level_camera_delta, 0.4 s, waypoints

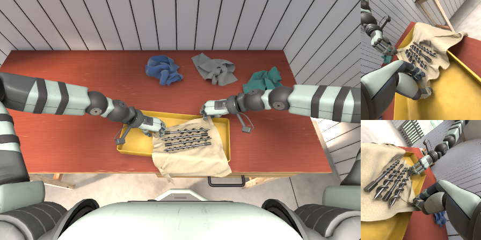R 98 592 324, -24 96 15, -97 -25 5, 0, tips 11 37 102, 18 40 105, 3 41 106, -11 38 102. L -101 641 272, 1 100 0, -100 1 -6, 32, tips 13 -17 105, 18 -62 106, 3 -62 105, -11 -63 102. Base. Head 0 62. Camera 1514, 0 88 47, 100 0 0

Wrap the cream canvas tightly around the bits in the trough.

R500500500t507531480i496476485m501486491r500500500 L500502500500500500499t500500500i500500500m500500500r500500500 B500500500 E501499
